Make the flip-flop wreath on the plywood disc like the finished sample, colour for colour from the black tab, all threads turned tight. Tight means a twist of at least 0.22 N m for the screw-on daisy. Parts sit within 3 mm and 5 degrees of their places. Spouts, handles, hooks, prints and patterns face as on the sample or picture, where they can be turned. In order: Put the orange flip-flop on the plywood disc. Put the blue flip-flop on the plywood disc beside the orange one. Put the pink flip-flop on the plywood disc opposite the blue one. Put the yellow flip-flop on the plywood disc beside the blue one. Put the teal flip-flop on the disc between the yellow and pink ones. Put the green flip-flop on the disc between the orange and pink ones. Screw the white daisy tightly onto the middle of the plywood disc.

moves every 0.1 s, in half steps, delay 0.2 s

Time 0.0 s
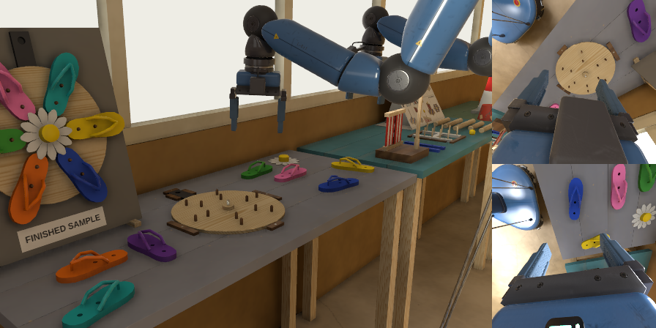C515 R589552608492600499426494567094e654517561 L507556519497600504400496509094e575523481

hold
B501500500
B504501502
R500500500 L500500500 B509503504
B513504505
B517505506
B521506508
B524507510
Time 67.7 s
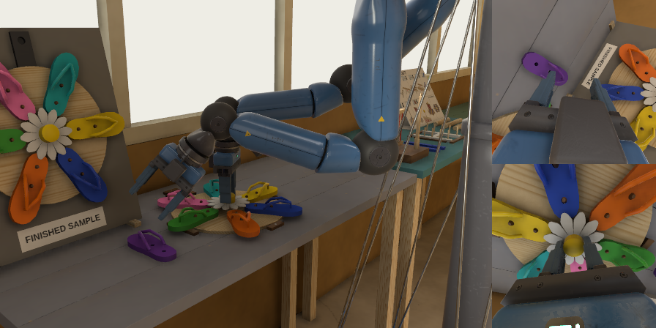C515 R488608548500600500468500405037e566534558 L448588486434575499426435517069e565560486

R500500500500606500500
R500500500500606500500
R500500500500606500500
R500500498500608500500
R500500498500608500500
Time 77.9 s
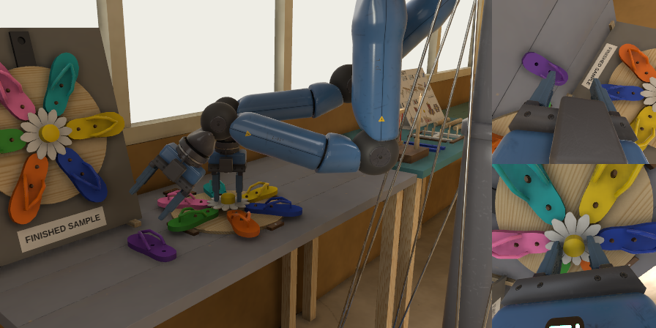C515 R488609548500600500600500504049e566534558 L448588486434575499426435517069e565560486

R500498500500394500460
R500498500500434500460
R500500500500478500460
R500500500500498500460
R502500500500500500490
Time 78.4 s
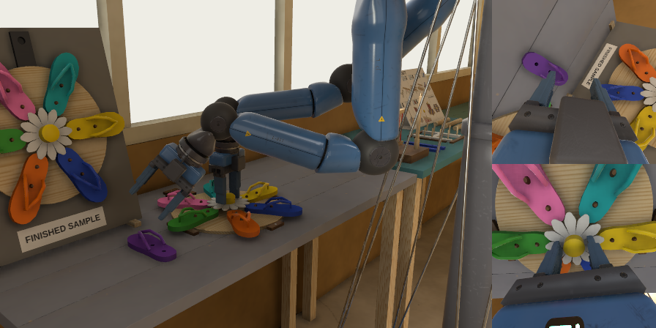C515 R488609548500600500555500583046e566534558 L448588486434575499426435517069e565560486

R502500500500500500490
R502500500500508500490
R500500500500550500500
R500500500500594500500
R500500500500612500500
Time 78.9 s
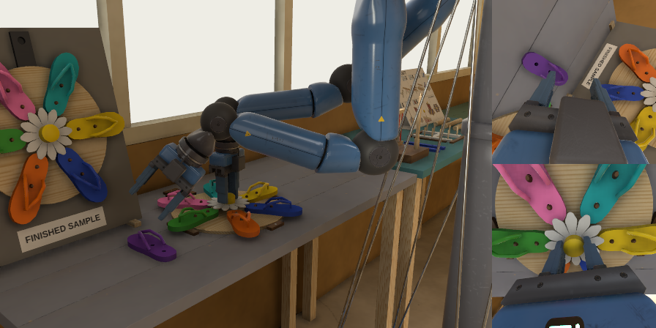C515 R488609548500600500556500583037e566534558 L448589486434575499426435517069e565560486

R500500500500614500500
R500500500500614500500
R500500500500614500500
R500500500500616500500
R500500500500616500500
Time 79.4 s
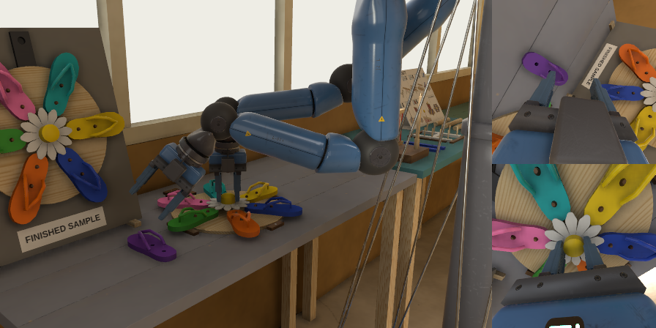C515 R488609548500600500600500496037e566534559 L448588486434575499426435517069e565560486

R500500500500614500500
R500500500500614500500
R500500500500614500500
R500500500500614500500
R500500500500616500500
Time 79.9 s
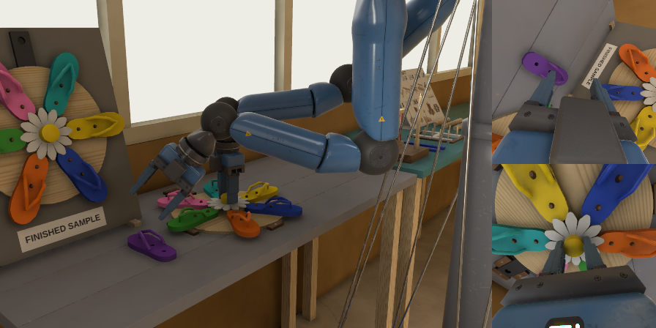C515 R488609548500600500541500409037e566534558 L448588486434575499426435517069e565560486

R500500500500616500500
R500500500500614500500
R500500500500614500500
R500500500500616500500
R500500500500616500500
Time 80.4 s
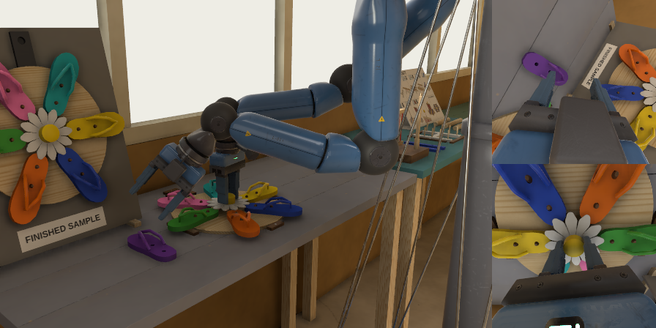C515 R488609548500600500437500423037e566534558 L448588486434575499426435517069e565560486

R500500502500614500500
R500500502500614500500
R500500502500616500500
R500500502500616500500
R500500500500614500500
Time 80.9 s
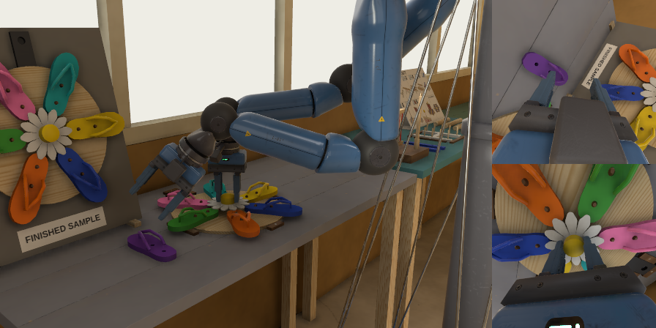C515 R488609548500600500403500522037e566534558 L448588486434575500426435517069e565560486

R500500500500606500511
R500500500500566500500
R500500500500522500500
hold
R502500500500492500500
